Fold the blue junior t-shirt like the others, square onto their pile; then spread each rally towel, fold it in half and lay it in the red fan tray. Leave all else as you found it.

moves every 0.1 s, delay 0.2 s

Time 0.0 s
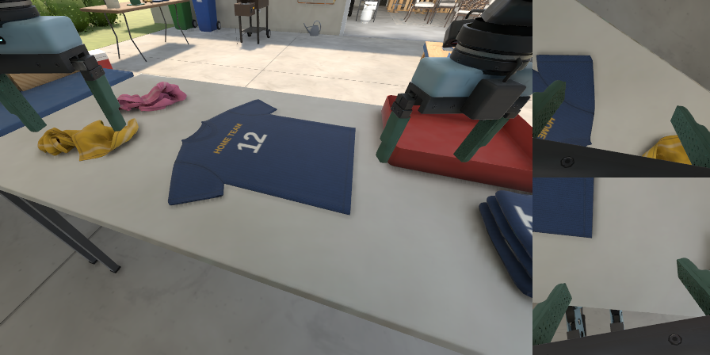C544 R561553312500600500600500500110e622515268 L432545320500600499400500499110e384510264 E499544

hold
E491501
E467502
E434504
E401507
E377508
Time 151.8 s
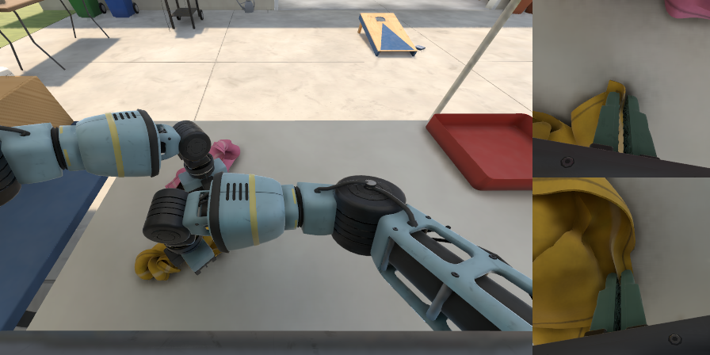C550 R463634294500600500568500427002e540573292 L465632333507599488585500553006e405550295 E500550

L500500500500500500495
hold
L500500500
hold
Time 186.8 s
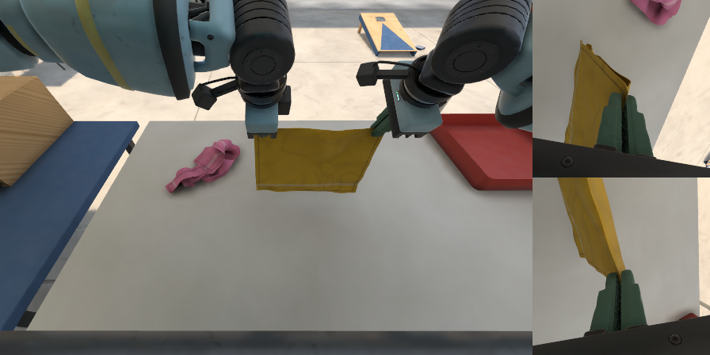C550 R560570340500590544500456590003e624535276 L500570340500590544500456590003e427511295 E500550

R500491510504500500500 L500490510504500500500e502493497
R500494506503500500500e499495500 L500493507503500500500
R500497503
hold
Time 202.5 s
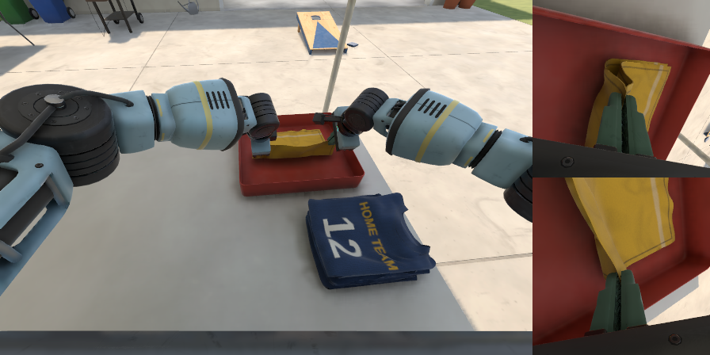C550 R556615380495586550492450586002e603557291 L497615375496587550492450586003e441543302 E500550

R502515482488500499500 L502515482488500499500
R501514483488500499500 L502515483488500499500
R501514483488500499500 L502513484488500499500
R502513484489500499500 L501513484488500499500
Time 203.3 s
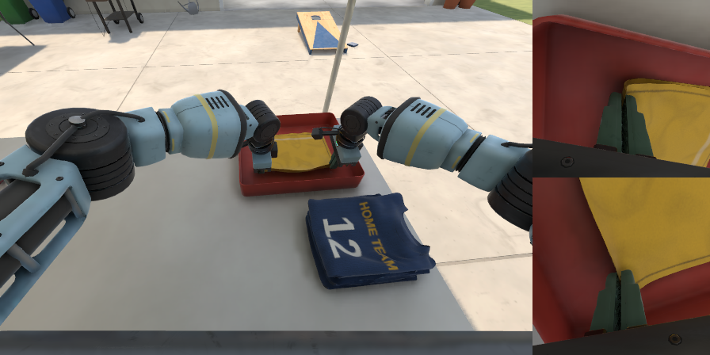C550 R557627366498598520491480598002e600560292 L498627361498598520491480598003e443551301 E500550

R500503495496500499500 L501504495496500500500
R500502497497500500500 L500503497498500500500
hold
L500500500
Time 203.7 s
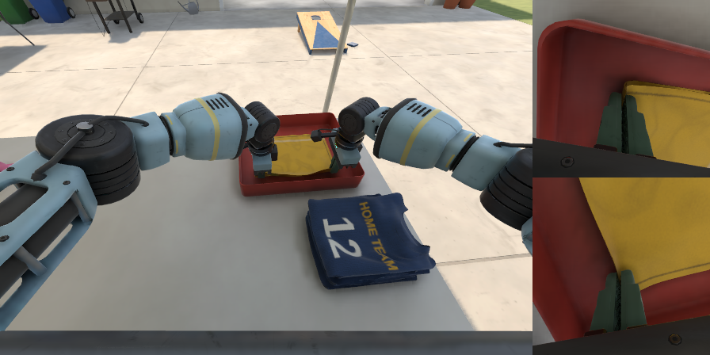C550 R557629363499599511491489599002e598560292 L498629357499599511491489599003e444553301 E500550

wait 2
L500500499499500500500
R500501499500500500505 L500500499499500500505
R500501498 L500500498
R501500498499500500508 L500500498499500500508
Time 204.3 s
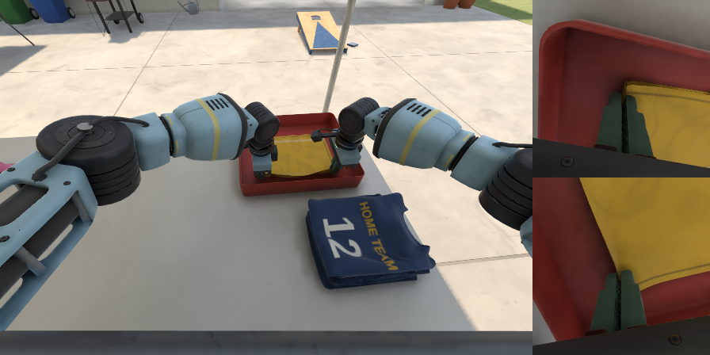C550 R557629363499599510491490599002e597561292 L498629357499599511491489599003e444553301 E500550

R501500497498500499500 L500500497498500500500
R500500496497500499508 L501501496497500500509
R500501495497500500500 L501501495497500500500
R501500495497500500506 L501500495497500499505
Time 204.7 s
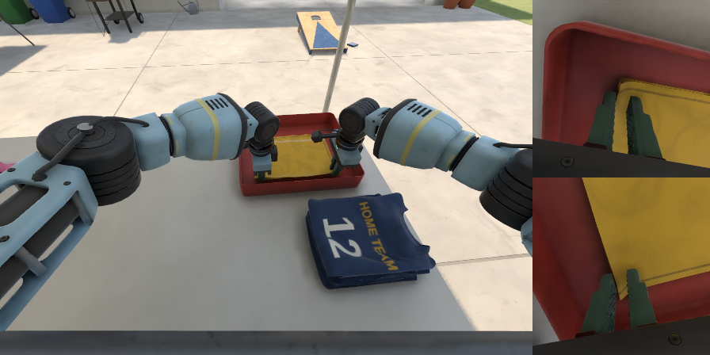C550 R558630362499600509491491599013e598561292 L498629357499600509490491599013e444553301 E500550

R501500495497500500500 L500500495497500499500
R500499495497500500500 L499500495497500500500
R500499494497500500500 L500499494497500500500
R501497495497500499500 L501497495
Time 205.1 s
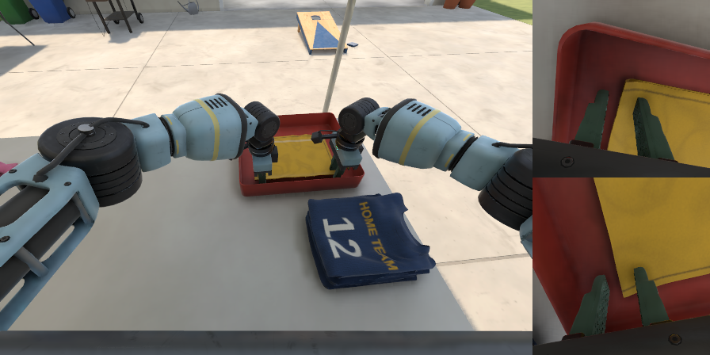C550 R558630360500600504491496599027e597561293 L499630354500600504491496599027e444554301 E500550

R501493497499500500500e502493501 L501493497e498493501
R500489499501500500500 L500489499e498490501
R500483501502500500500 L500483501502500500500e495487501
R500478501503500500503 L500478501503500500503
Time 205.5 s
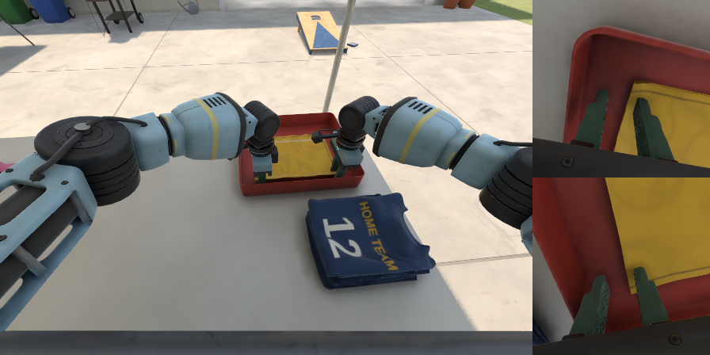C550 R558628358500600501491499600027e598559293 L499628352500600501491499600027e444553301 E500550

R500473502503500500500 L499473501503500501500
R500472501503500500500 L499472501502500501500
R501473500503500501500 L499473500502500500500
R503475498502500501504 L498475498503500500504
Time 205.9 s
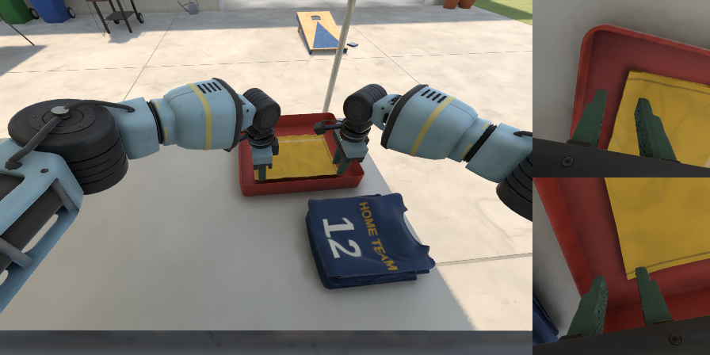C550 R558619358500600505491495599030e601555292 L499619353500600505490495599030e441547302 E500550

R506475495502500500500 L495476493
R510475491502500500500 L492475489502500500500e481479498
R515476487502500500500 L488475484502500500500
R517475484502500500504e524486485 L487476481502500501504
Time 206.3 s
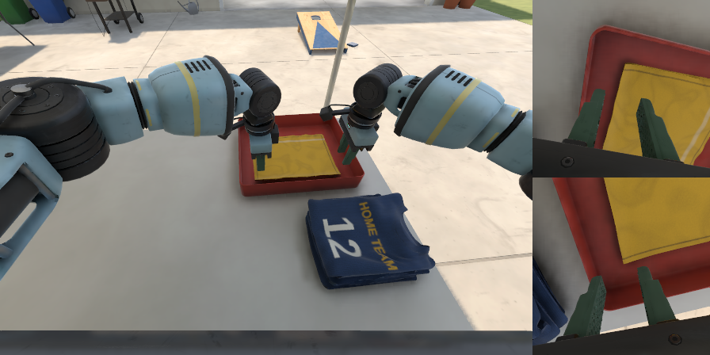C550 R559608357499600509491491599034e605550290 L498608352499600509491491599034e437540302 E500550

R517477483502500500500 L486478480
R517480484 L486480481501500500500
R515485486501500500500 L488484483501500500500
R512487489 L491487486501500500500
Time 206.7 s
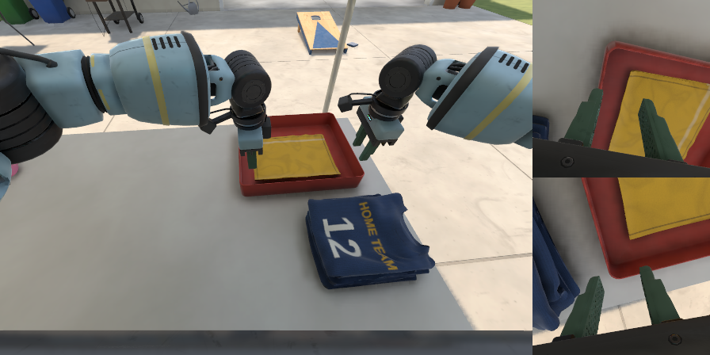C550 R566597351499599512491488599038e615545285 L492598344499599512491488599038e427532300 E500550

R509491492 L494491490
R506494495500500500500 L495494494
R503497497
hold
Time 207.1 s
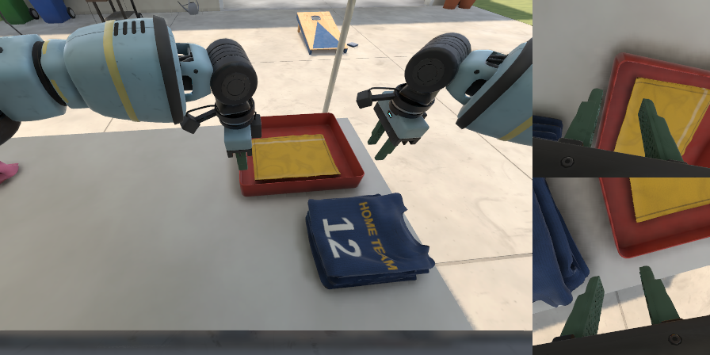C550 R571592346499599514491486599038e621543280 L488592338499599514491486599038e419528298 E500550

R500500500
hold
hold
B500501500
B500503500
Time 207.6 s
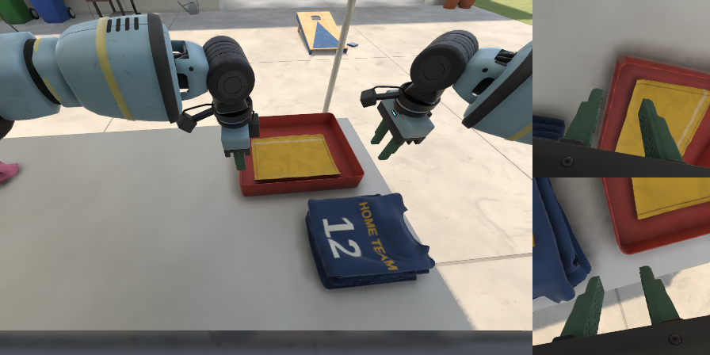C550 R572591345499599514491486599038e622543279 L487591338499599514491486599038e419527298 E500550

B500505501
B499507501
B499510501
B499512501
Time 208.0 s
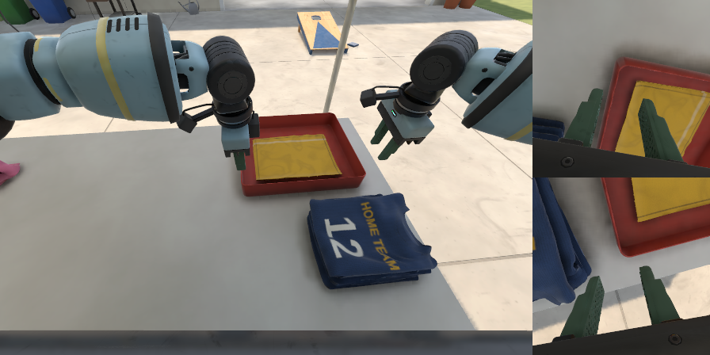C550 R572591345499599514491486599038e622543279 L487591338499599514491486599038e419527298 E500550

B499514501
B499515501
B499517501
B499519502
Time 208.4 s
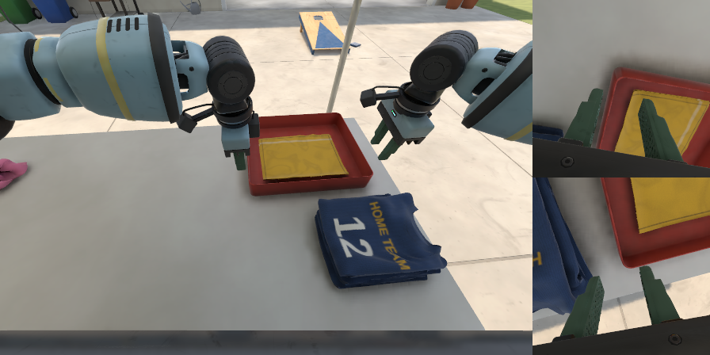C550 R572591345499599514491486599038e622543279 L487591338499599514491486599038e419527298 E500550

B498521502
B498523502
B498525502
B498527503
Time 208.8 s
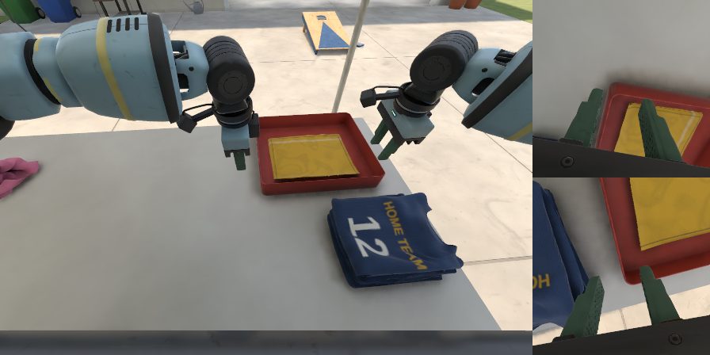C550 R572591345499599514491486599038e622543279 L487591338499599514491486599038e418527298 E500550

B498529503
B498530503
B497531503
B497532503
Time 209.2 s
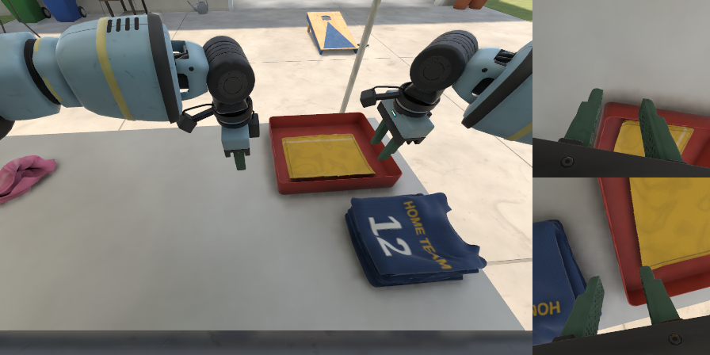C550 R572591345499599514491486599038e623543279 L487591338499599514491486599038e420527298 E500550

B498533503
B498535503
B497536503
B497537503
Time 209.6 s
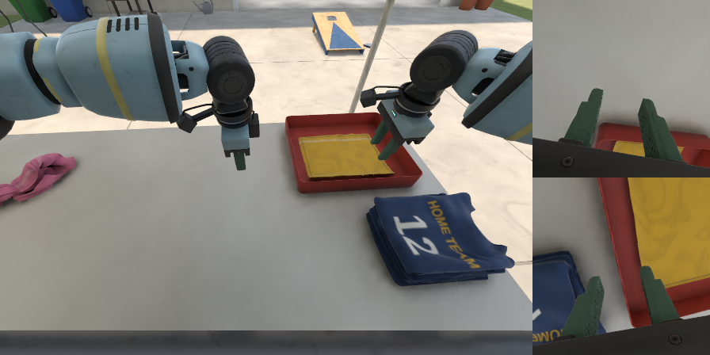C550 R572591346499599514491486599038e622543279 L487591338499599514491486599038e418527298 E500550

B497538504
B497538504
B497539504
B497540503
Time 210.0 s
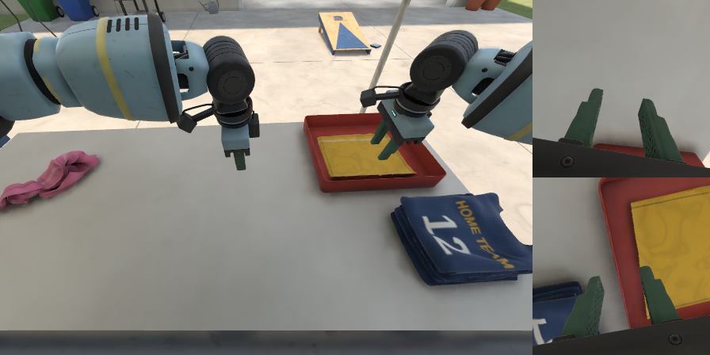C550 R572591345499599514491486599038e624543279 L487591338499599514491486599038e421527298 E500550

B497540503
B497540504
B497541504
B497541504
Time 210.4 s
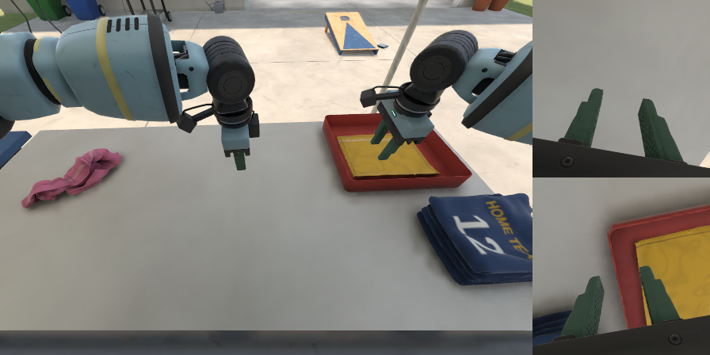C550 R572591345499599514491486599038e624543279 L487591338499599514491486599038e421527298 E500550

B497541504
B496541504
R500500500 B496541503
B497540503
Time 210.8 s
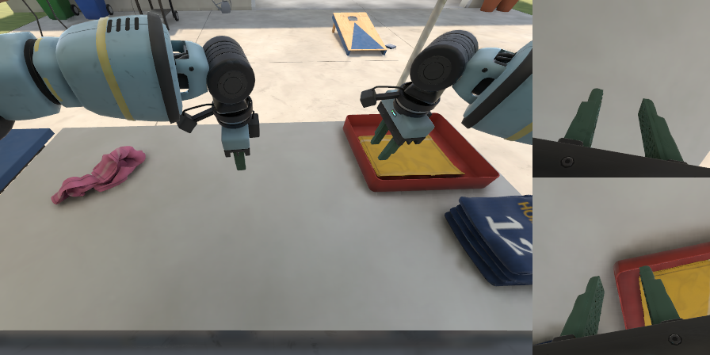C550 R572591345499599514491486599038e624543279 L487591338499599514491486599038e421527298 E500550

B497540504
B497539504
B497539504
B497538503
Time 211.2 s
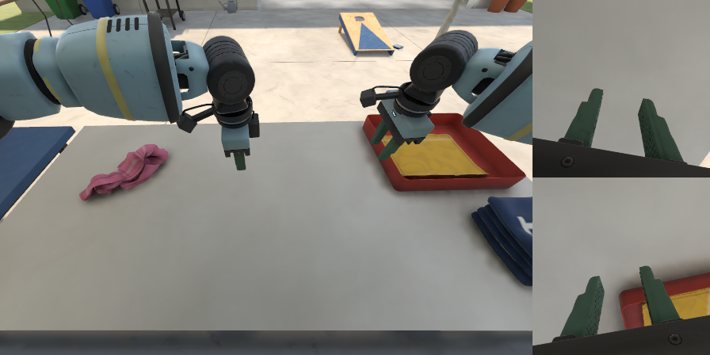C550 R572591345499599514491486599038e622543279 L487591338499599514491486599038e419527298 E500550

B497537503
B497536503
B498535504
B498533503
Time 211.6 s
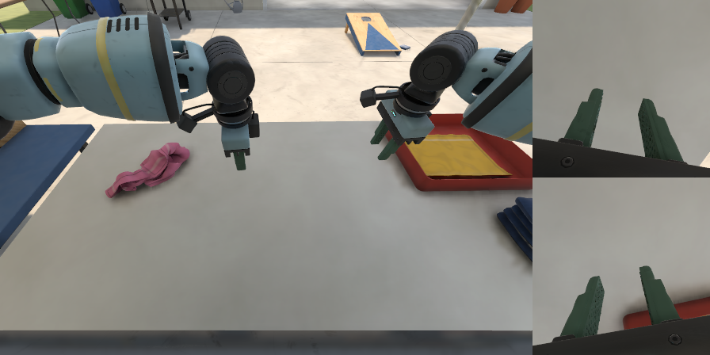C550 R572591345499599514491486599038e622543279 L487591338499599514491486599038e419527298 E500550

L500500500 B498532503
B497531503
B497530503
B498528502
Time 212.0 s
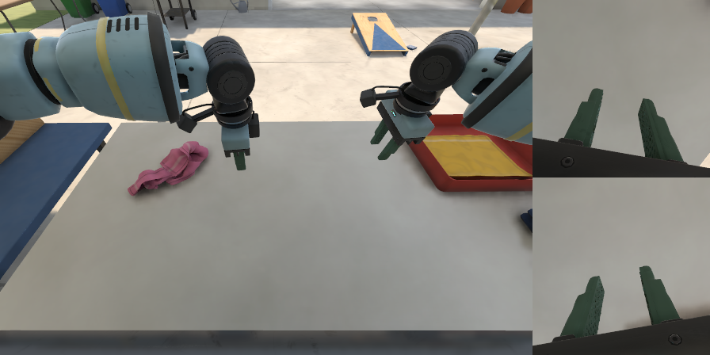C550 R572591345499599514491486599038e622543279 L487591338499599514491486599038e419527298 E500550

B498527502
B498525502
B498523503
B499521502
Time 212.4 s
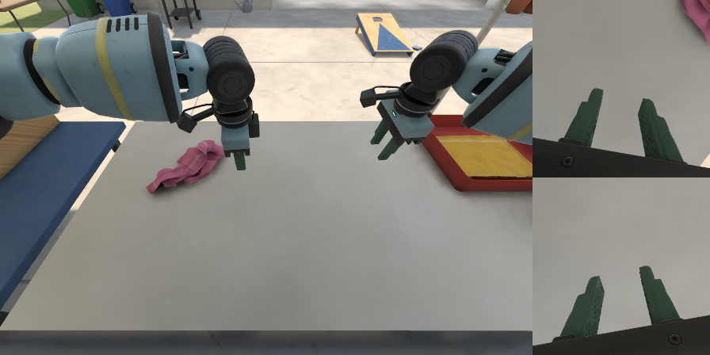C550 R572591345499599514491486599038e622543279 L487591337499599514491486599038e419527298 E500550

B499519502
B499517501
B498516502
B499514501
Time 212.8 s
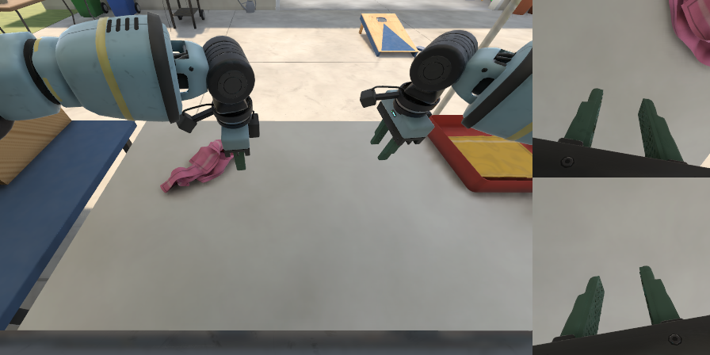C550 R572591345499599514491486599038e622543279 L487591338499599514491486599038e419527298 E500550

B499512501
B499509501
B499507501
B500505500
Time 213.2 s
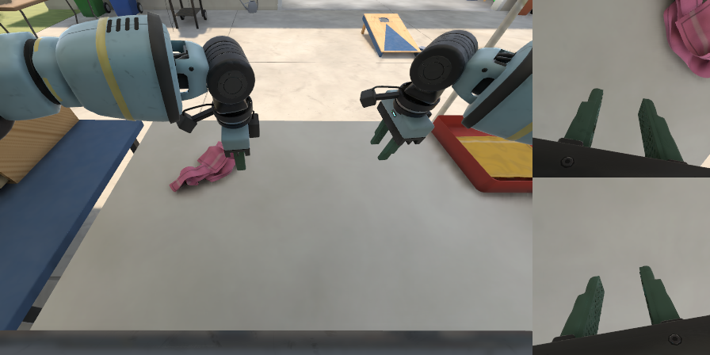C550 R572591345499599514491486599038e622543279 L487591337499599514491486599038e419527298 E500550

hold
B500501500
hold
hold
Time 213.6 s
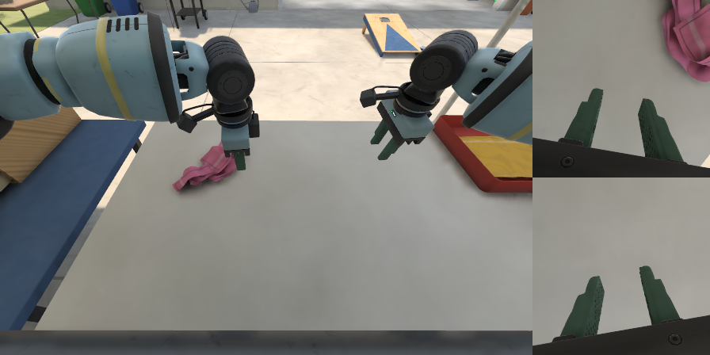C550 R572591345499599514491486599038e622543279 L487591338499599514491486599038e419527298 E500550

hold
hold
L496500501500499500503
L491501501500497500506
L484502502499494499500
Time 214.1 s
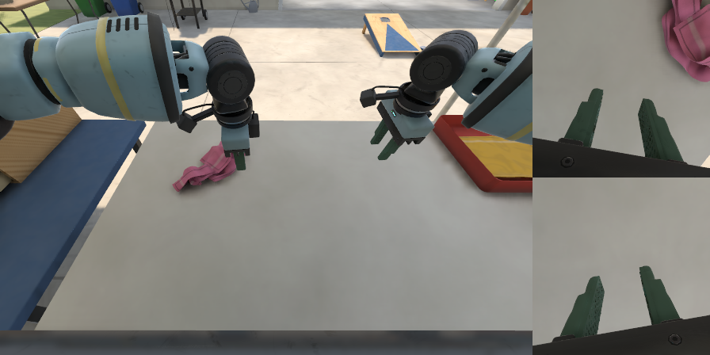C550 R572591345499599514491486599038e622543279 L487591337499599514491486599038e419527298 E500550

L477504503498491498505
L471506505498488498500
L468508505498487498504
L467511506498487499500e477504491
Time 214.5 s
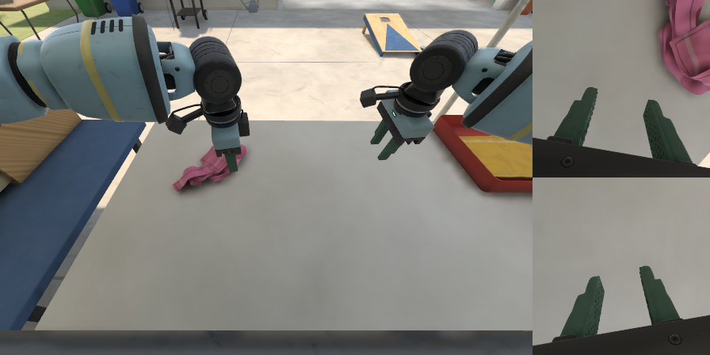C550 R572591345499599514491486599038e622543279 L481592338499599512482488598049e413528297 E500550

L467512507498487499505e479504491
L468512507498486498500e481507492
L468514507498486498500e482508492
L469516507498487499500
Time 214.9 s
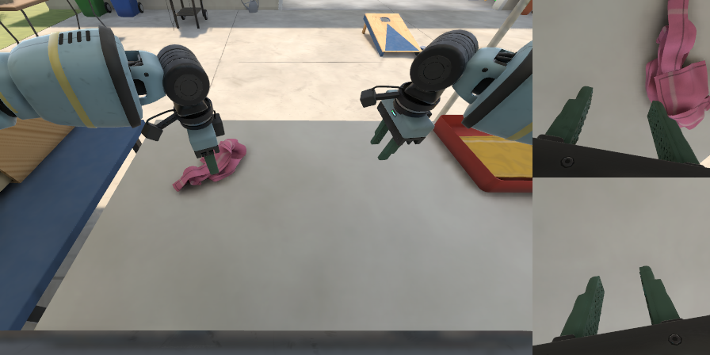C550 R572591345499599514491486599038e622543279 L467596341499600509463491593058e404531293 E500550

L470517508498487499500
L471519508498486499500
L471523508497486499500
L472525509497487500500
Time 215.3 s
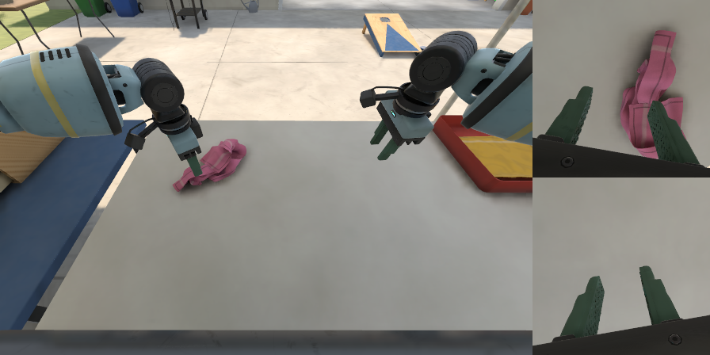C550 R572591346499599514491486599038e622543279 L453603344500600506445495583058e397535290 E500550

L474527509498488500500
L478525509498489500500e498511499
L481522508499491500500e500507500
L487516505499493500500e500507500
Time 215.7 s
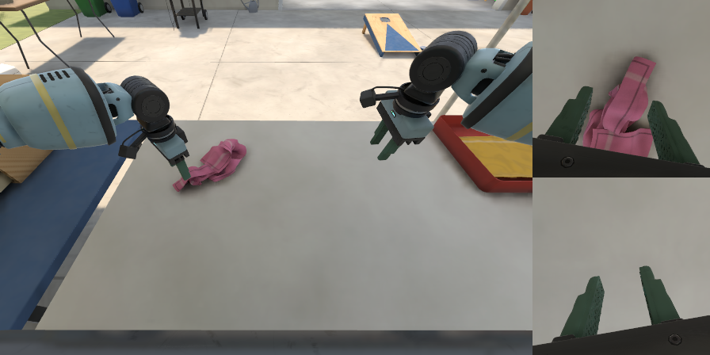C550 R572591346499599514491486599038e622543279 L441614348500600502430498571058e394541289 E500550

L492510503
L497505501500498500500
hold
hold
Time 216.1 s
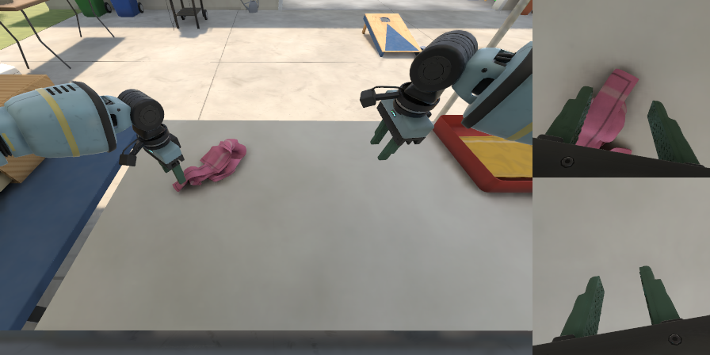C550 R572591345499599514491486599038e622543279 L435621350500600500423500563058e394544289 E500550

L500500500
hold
L500502499500502500500
L500503498500505500500
L499506497500508500500
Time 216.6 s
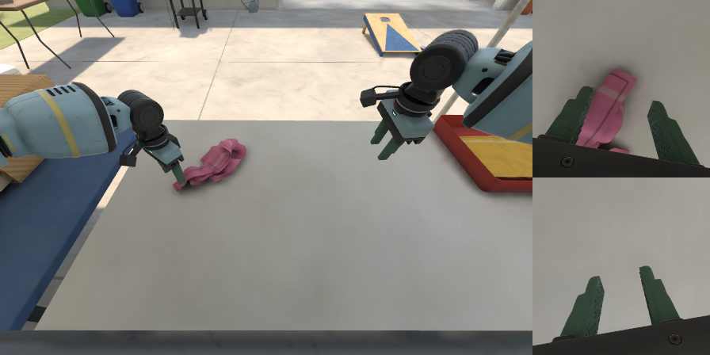C550 R572591345499599514491486599038e622543279 L435621350500600500422500563058e394544289 E500550

L499508496500511500500
L499510496500513500500
L500510497500513500497
L500511498500510500500
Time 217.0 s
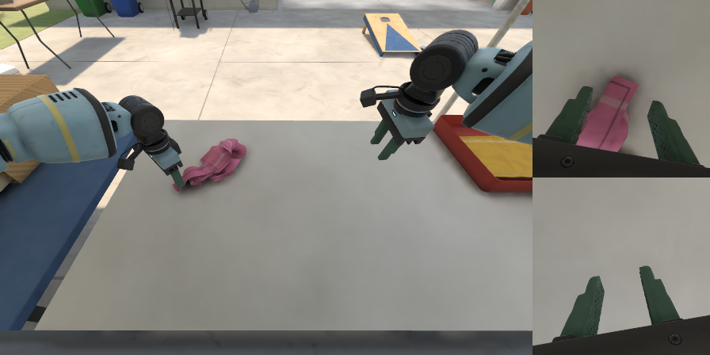C550 R572591345499599514491486599038e622543279 L435624349500600500430500571058e393546288 E500550

L500512499500507500500
L500513500500504500500
L500513501500501500497
L500511501e503502501
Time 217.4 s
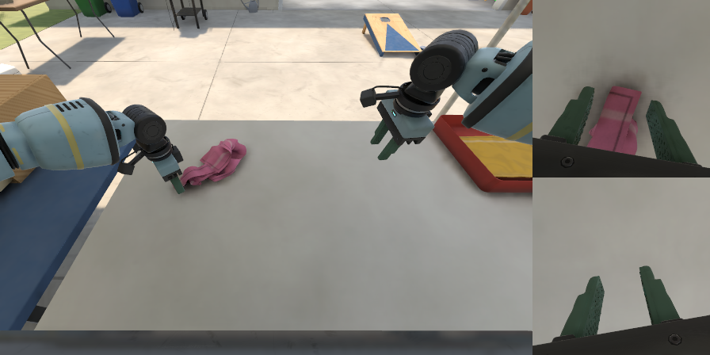C550 R572591345499599514491486599038e622543279 L435629348500600500442500581055e393548288 E500550

L500507500
L500503500
hold
hold
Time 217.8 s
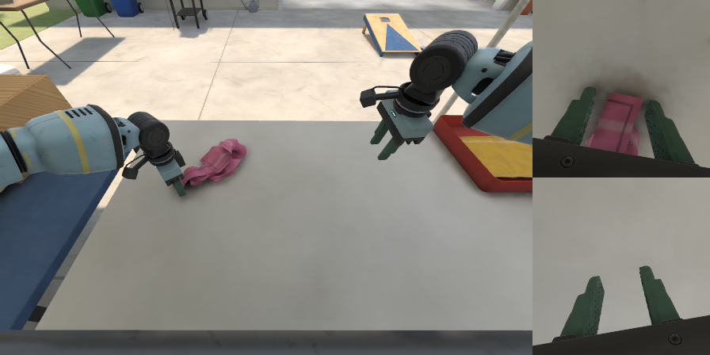C550 R572591346499599514491486599038e622543279 L435633348500600500442500582052e394550289 E500550

L500500500500500500482
hold
hold
hold
hold
